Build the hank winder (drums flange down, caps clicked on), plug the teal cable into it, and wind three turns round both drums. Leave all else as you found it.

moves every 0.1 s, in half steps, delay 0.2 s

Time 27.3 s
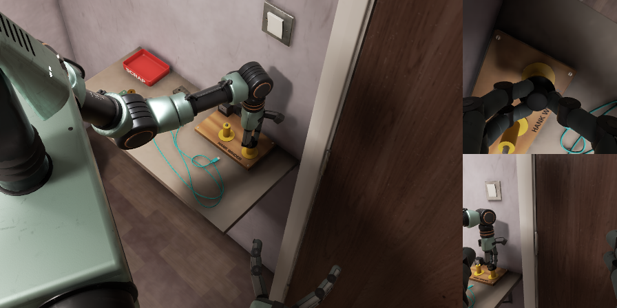C554 R531712348538493592592496461126t500425646i512574647m488574647e439715260 L518777467501600501468501405010t500514644i512486645m488487645e449711428

L498516498
L498506498
L498496498
L498496498
L498496498t500477488m500517493
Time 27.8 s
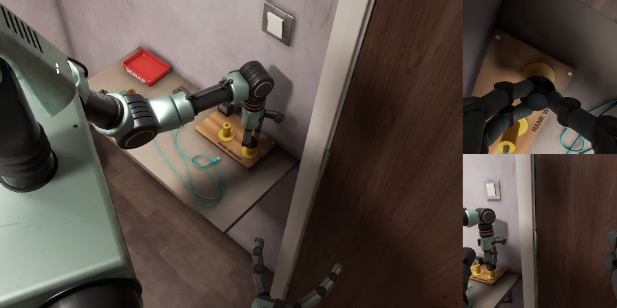C554 R532713349538493592592496461126t500425646i512574647m488574647e439715260 L518776467500600500468500405011t500514644i512486645m488486645e448712428

hold
Lt500479490i500516494m500515494
Lt500486494i500511496m500510496
L498496498t500495498i500504499m500504499
Lt500501500i500499500m500499500
L498496498t500502500i500498500m500498500
Lt500503500i500497500m500497500
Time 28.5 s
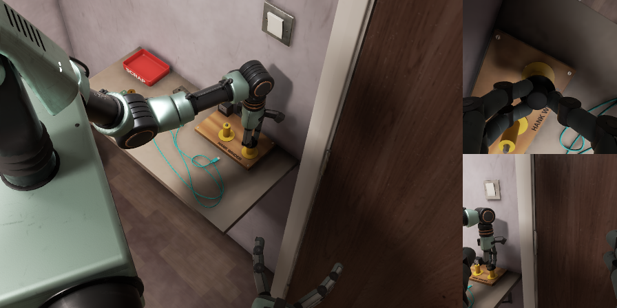C554 R532713349538493592592496461126t500425646i512574647m488574647e439715260 L517776467500600500468500405013t500515645i512484646m488485646e448712428

Lt500504500i500497500m500496500
Lt500513500i500487500m500486500
Lt500515501i500484500m500484501
Li500488500m500488500
L496486500t500504500i500497500m500497500
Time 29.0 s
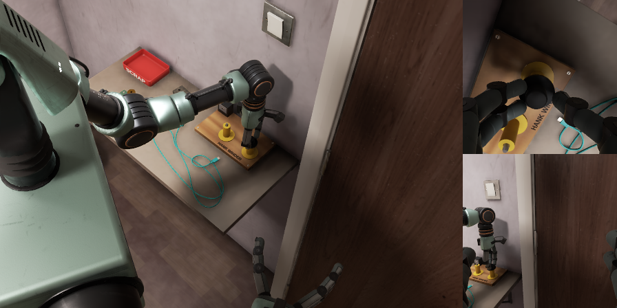C554 R532713349538493592592496461126t500425646i512574647m488574647e439715260 L517776467500600500468500405037t500527645i512473646m488473646e448712428

L492464503t500509500i500492500m500492500
L470456513500502500500t500513500i500488500m500488500
L437472530500510500500t500512500
L409494545500516500500m500493500
L398508552500518500500
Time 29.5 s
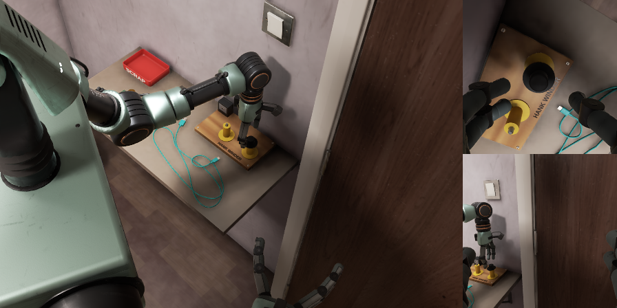C554 R533713349538493592592496461126t500425646i512574647m488574647e439715260 L512769470500600500465500406066t500542645i512459647m488459646e441712432

L398512552500518500500
L398514550500518500500
L401514548500518500500
L402514548498516500500
L402512548500516500500
